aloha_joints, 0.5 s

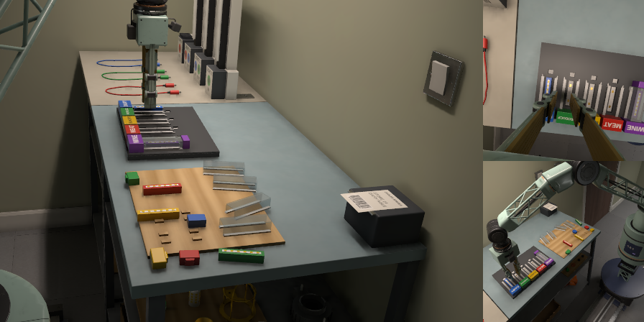R joints 26 54 67 0 58 66, 914 -432 942, 1 -1 -100, -100 4 -1, 36. Torso joints 113. Base. Camera -564 -162 1438, 85 -33 -41, -32 -94 9
[0.455, 0.945, 1.168, 0.001, 1.014, 1.157, 0.20, 0.113, 0.000, 0.000, 0.000]

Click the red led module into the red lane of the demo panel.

[0.488, 0.780, 1.463, 0.001, 0.896, 1.114, 0.20, 0.113, 0.000, 0.000, 0.000]
